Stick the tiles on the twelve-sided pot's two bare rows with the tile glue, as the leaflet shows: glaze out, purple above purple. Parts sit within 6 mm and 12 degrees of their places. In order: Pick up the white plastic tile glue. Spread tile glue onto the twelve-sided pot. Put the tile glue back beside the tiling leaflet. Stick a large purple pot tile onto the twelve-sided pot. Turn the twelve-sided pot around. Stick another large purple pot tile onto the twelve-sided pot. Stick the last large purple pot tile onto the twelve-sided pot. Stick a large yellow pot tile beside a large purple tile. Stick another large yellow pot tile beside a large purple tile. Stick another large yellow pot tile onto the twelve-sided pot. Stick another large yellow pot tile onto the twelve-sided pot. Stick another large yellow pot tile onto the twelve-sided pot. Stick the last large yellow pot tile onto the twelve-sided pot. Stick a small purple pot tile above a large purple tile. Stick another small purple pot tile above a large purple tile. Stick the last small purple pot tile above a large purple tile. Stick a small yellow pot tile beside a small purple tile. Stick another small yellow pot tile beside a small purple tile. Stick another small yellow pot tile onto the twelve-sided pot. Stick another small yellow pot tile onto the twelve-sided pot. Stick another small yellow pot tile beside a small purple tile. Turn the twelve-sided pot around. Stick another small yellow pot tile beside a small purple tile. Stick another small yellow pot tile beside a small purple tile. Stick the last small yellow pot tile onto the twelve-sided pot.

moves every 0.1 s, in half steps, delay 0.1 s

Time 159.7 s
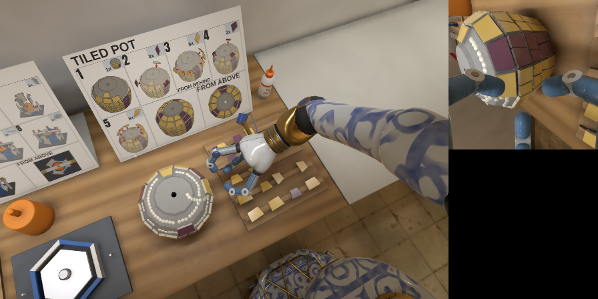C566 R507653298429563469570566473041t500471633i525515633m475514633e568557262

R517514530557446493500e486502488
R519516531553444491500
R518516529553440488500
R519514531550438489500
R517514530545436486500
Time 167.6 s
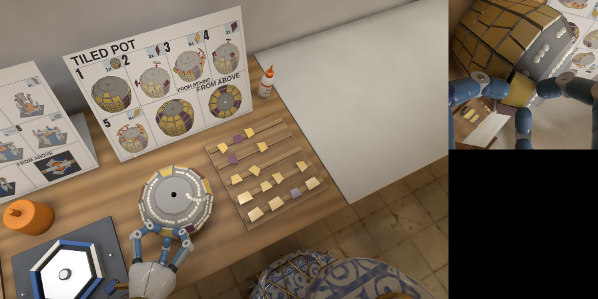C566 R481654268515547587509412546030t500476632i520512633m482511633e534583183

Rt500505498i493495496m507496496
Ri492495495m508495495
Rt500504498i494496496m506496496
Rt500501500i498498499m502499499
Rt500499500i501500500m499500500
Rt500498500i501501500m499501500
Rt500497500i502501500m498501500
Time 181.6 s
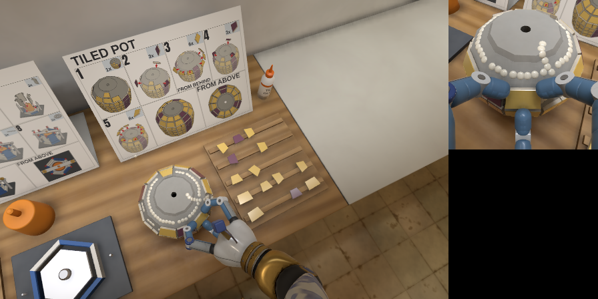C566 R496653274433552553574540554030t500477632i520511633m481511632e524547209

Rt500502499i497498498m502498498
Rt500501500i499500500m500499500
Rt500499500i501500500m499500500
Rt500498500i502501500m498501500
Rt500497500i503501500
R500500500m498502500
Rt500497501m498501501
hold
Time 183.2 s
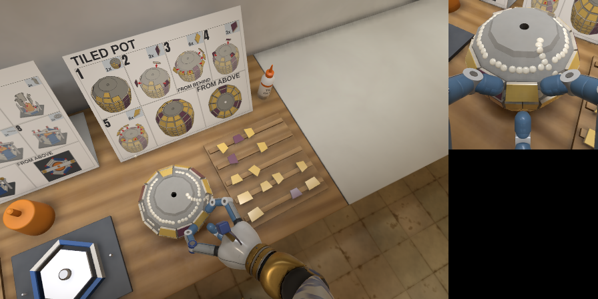C566 R499652273434555552575540552041t500470633i525513633m476513632e525545205

R591488526449516460500t500501500
R593510534441522451500
R585534536440524443500
R565560532446526442500i499500500
R546576524452524446500
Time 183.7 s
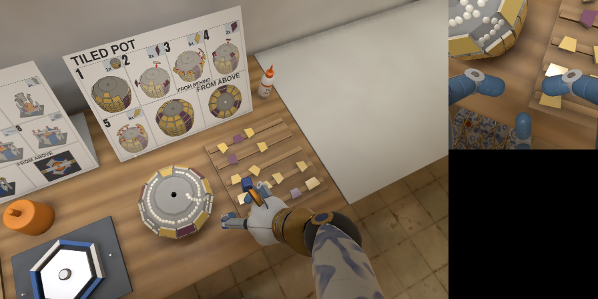C566 R521654278466590526593528525042t500471633i525514633m475514632e522544203

R530568517465520455500e416568572
R517548510476514468500e434556548
R507524504489506482500
hold
hold
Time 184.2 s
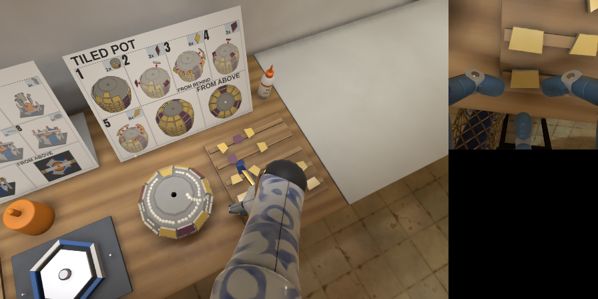C566 R530668281498600500600502506041t500471633i525514633m475514632e506558219

hold
hold
R500510500500502500500
R499520502
R498530503500502500500
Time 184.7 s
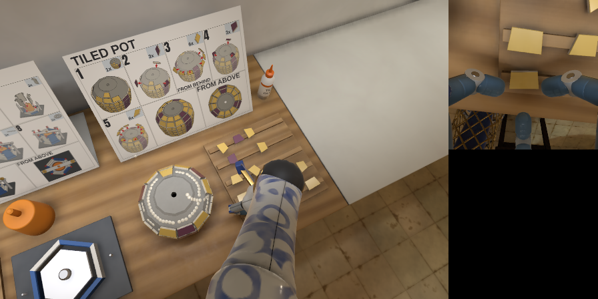C566 R530668281500600500600500506041t500471633i525514633m475514632e505559219

R498534503500502500500
R499532502
R500524500
hold
hold
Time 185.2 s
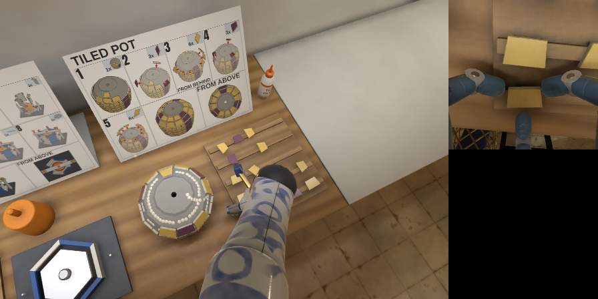C566 R529677281500600500600500504041t500471633i525514633m475514632e505563223

R502500501
hold
R500500500t500503500i497498500m502499500
R500500500500498500500t500506500i495497500m504498500
R502500501
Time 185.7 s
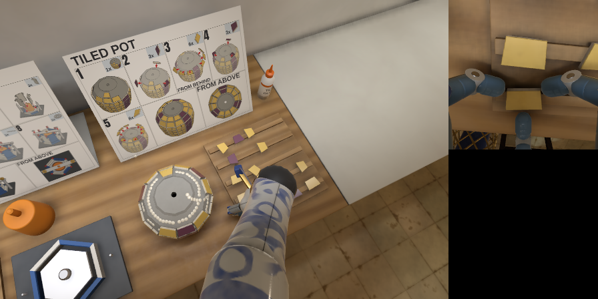C566 R530677281500600500600500504040t500472633i524514633m475514632e505563224

R502500501500498500500t500504500i495497500m504497500
Rt500503500i495497500m504497500
Rt500503500i498499500m500499500
Rt500500499i497499498m502499499
Rt500502497i495497496m505498497
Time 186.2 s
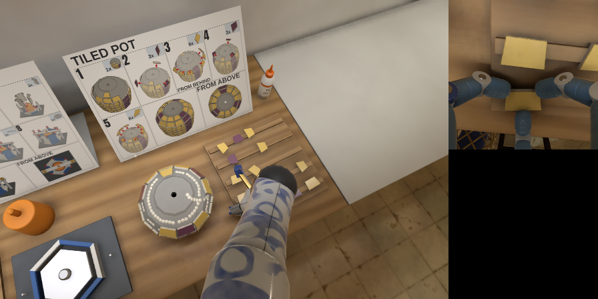C566 R530677282500600500600500505030t500477633i519511634m479512633e505563224

Rm505497497
R500498500
R500490500i494497497m506497497
R500480500499498502500t500504498i494497496m507497496
R494466499501492510500i493497496
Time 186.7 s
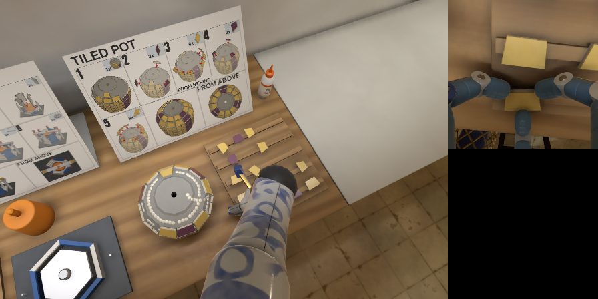C566 R530677282500600500600500505030t500477632i519510633m479512632e505563223

R487456499503484520500t500503498i494497496
R476454498508472534500i495498497m506497497
R464458498514462549500i494497496
R459460500520456557500t500504498i493497496m507496496
R456462501527452561500
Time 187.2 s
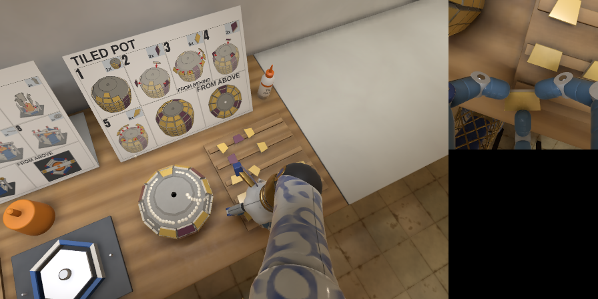C566 R524666281476597504594522526030t500476632i519510633m479511632e517555219

R454462500534454563500
R453464501536458562500e565514516
R455466502540464559500e556522522
R458470502540470555500
R469476498533478544500
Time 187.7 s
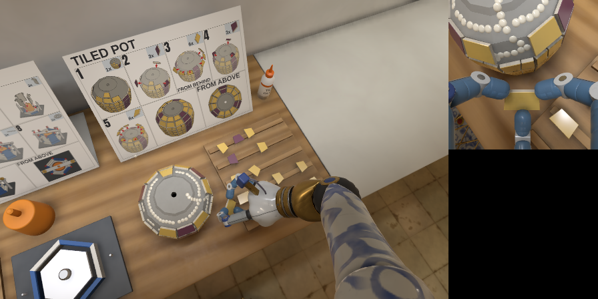C566 R510655282428568511555547569030t500476632i519511632m479511632e534556220

R479484500523486529500
R490492501510494515500
Ri495497497m506497497
R500500500501500503500t500503499i496497498
Rm505497497
